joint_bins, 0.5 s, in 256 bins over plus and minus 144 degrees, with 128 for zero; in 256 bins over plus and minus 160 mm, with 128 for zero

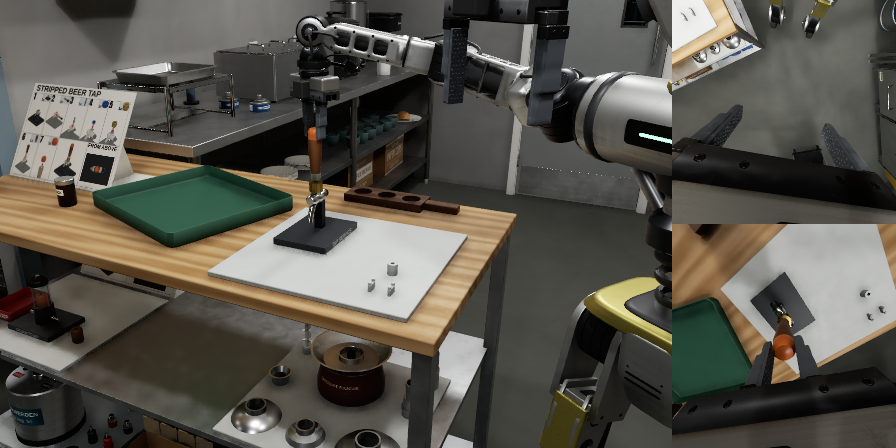R joints 49 98 -39 58 -91 102 129, 248 -708 1107, 0 1 -100, -23 97 1, 29. L joints 140 7 -109 71 -40 98 -121, 404 6 1301, 0 0 -100, 0 100 0, 110. Torso joints 473. Base. Camera 811 452 1406, -43 -82 -37, -88 47 0

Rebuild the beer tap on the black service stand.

128 127 131 127 125 130 127 125 128 128 128 128 128 128 128 255 128 128 128 128
